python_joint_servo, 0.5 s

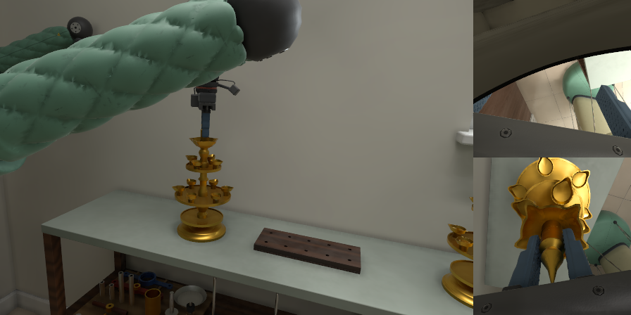R joints 120 32 -108 104 -66 83 98, 733 -58 329, 0 0 -100, -52 -85 0, 26. L joints 126 80 -95 115 -71 114 -142, 562 521 431, 0 0 -100, 0 -100 0, 110. Torso joints 608. Base. Camera 150 -852 500, 65 72 -24, 75 -66 6
right.servo_j([2.092, 0.564, -1.886, 1.809, -1.156, 1.451, 1.702])
right.gripper.move(0.026)
left.servo_j([2.191, 1.401, -1.661, 2.004, -1.245, 1.991, -2.473])
left.gripper.move(0.110)
torso.move(0.608)
base.move(0.000, 0.000, 0.000)

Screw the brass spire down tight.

right.servo_j([2.116, 0.557, -1.918, 1.809, -1.137, 1.431, 1.867])
right.gripper.move(0.000)
